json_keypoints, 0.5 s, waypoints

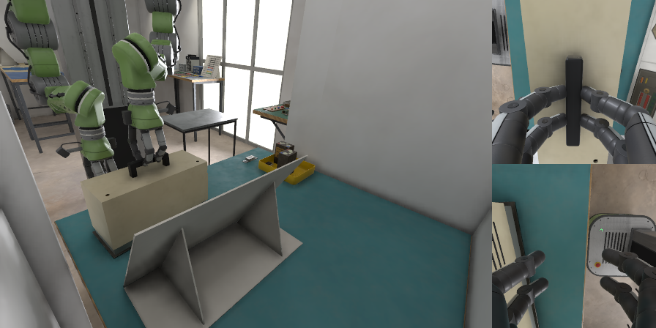R 326 -184 89, 0 -1 -100, -100 -5 0, 64, tips 18 -40 146, 18 40 147, -18 39 147, -18 -40 147. L 480 -100 205, 0 0 -100, 100 6 0, 11, tips 18 13 146, 18 -14 146, -18 -14 145, -18 13 145. Base. Camera 1054 -349 494, -59 67 -45, 72 69 7
{"right": {"points": [326.0, -182.9, 208.5, 367.5, -181.5, 88.4, 284.1, -185.6, 88.6], "thumb": [17.9, -39.9, 146.5], "index": [18.4, 39.7, 146.7], "middle": [-18.4, 39.5, 146.7], "ring": [-18.4, -39.7, 146.6]}, "left": {"points": [479.5, -100.3, 324.9, 495.3, -99.5, 204.9, 464.7, -101.3, 204.8], "thumb": [18.3, 12.6, 145.6], "index": [18.4, -14.1, 146.0], "middle": [-18.4, -13.8, 145.5], "ring": [-18.4, 13.0, 145.3]}, "base": [0.0, 0.0, 0.000]}

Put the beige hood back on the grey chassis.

{"right": {"points": [326.1, -182.7, 209.3, 367.6, -181.3, 89.1, 283.8, -185.3, 89.4], "thumb": [18.0, -40.7, 146.5], "index": [18.4, 39.4, 146.7], "middle": [-18.4, 39.7, 146.7], "ring": [-18.4, -39.8, 146.5]}, "left": {"points": [479.3, -100.5, 303.3, 489.6, -99.8, 183.3, 469.4, -100.9, 183.3], "thumb": [18.3, -22.4, 122.5], "index": [18.4, 33.2, 109.6], "middle": [-18.4, 33.3, 110.2], "ring": [-18.4, -33.0, 110.1]}, "base": [-0.1, -0.1, 0.000]}
